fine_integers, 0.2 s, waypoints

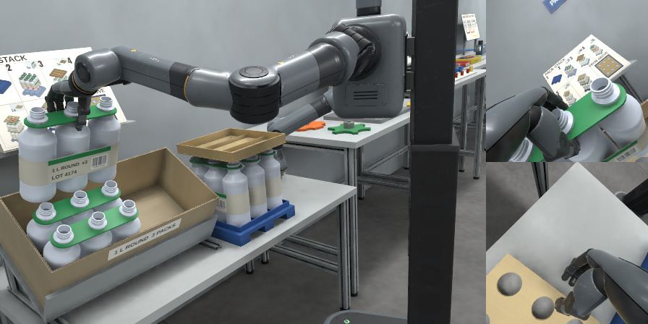R 520 -503 71, 66 -26 -71, -66 25 -71, 32, tips 17 23 124, 26 71 125, 6 71 125, -13 40 67. L 721 394 502, 44 -17 -88, -82 32 -47, 38, tips 17 -17 123, 26 -74 125, 6 -70 124, -15 -77 120. Base. Camera -71 1255 669, 36 -89 -28, -93 -35 -9
51951,-50284,7146,-14468,21163,-8808,3181,1708,2259,12397,2569,7074,12472,560,7106,12472,-1313,4045,6654,72148,39372,50155,-15873,23138,-5833,3823,1687,-1732,12318,2602,-7428,12472,560,-6983,12415,-1525,-7658,12040,0,0,0

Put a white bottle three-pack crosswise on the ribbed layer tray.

51961,-50302,7110,-14461,21162,-8794,3145,1718,2261,12400,2541,7078,12469,560,7142,12469,-1335,4058,6602,71576,33647,51500,-15996,23420,-5112,2377,1845,-3150,12112,2516,-6467,12338,560,-6591,12319,-1540,-7544,12020,2,0,-1
